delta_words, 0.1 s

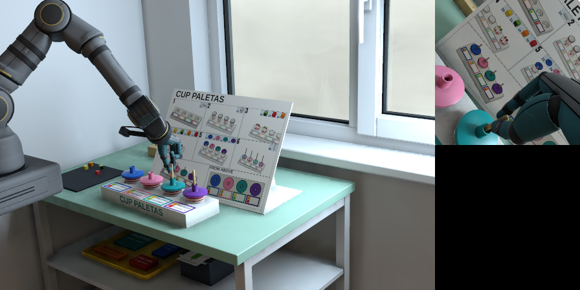R -150 528 1567, 2 100 7, 52 -7 85, 0, tips 13 30 104, 14 46 106, 6 37 58. Base. Camera 640, -2 29 96, 100 6 0

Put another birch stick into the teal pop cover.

R open 2t500498500i500502500m500500501 B500500500
